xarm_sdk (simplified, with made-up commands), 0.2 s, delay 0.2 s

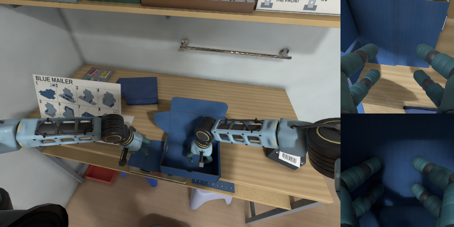R 450 -32 848, 0 0 -100, -6 100 0, 35, tips 19 -25 131, 19 25 131, -19 25 131, -19 -25 131. L 399 215 918, 26 -14 -95, -5 99 -16, 43, tips 19 29 131, 19 -30 131, -19 -30 132, -19 30 131. Base. Camera 126 19 1497, 64 15 -75, 24 -97 0
right.set_servo_cartesian([450.2, -32.2, 847.6, -179.9, 0.1, -176.4])
right.set_gripper_position(263)
right.move_thumb(18.6, -25.4, 131.1)
right.move_index(18.6, 25.4, 130.9)
right.move_middle(-18.6, 25.4, 131.0)
right.move_ring(-18.6, -25.4, 131.1)
left.set_servo_cartesian([399.4, 214.5, 918.4, -170.4, 14.6, -174.9])
left.set_gripper_position(328)
left.move_thumb(18.6, 29.3, 131.2)
left.move_index(18.6, -29.9, 130.8)
left.move_middle(-18.6, -30.3, 131.6)
left.move_ring(-18.6, 29.5, 131.0)
base.move(0.0, 0.0, 0.0)

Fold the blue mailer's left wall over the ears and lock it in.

right.set_servo_cartesian([450.3, -32.7, 839.1, -180.2, 0.1, -176.4])
right.set_gripper_position(274)
right.move_thumb(17.7, -25.1, 131.2)
right.move_index(18.6, 27.1, 132.3)
right.move_middle(-18.6, 26.9, 132.1)
right.move_ring(-18.6, -25.8, 131.1)
left.set_servo_cartesian([332.7, 264.1, 852.5, -178.3, 40.1, -175.7])
left.set_gripper_position(326)
left.move_thumb(18.6, 29.2, 130.5)
left.move_middle(-18.6, -30.0, 131.6)
left.move_ring(-18.6, 29.8, 131.1)
base.move(-0.1, 0.1, 0.0)
